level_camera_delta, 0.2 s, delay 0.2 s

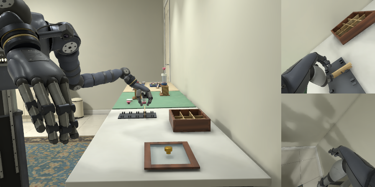R -153 110 389, 0 100 0, 71 0 -70, 96, tips 15 -12 123, 21 106 124, 4 106 125, -13 107 122, -28 104 102. L 17 277 1410, 7 100 0, -100 7 1, 22, tips 15 -28 124, 24 -65 125, 6 -66 126, -10 -40 66, -21 -39 60. Base. Camera 354, 0 15 99, 100 3 0

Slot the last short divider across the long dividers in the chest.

R500500500 L499513500500500500500t500500500i500501500m500500500r500500500l500500500 B500500500
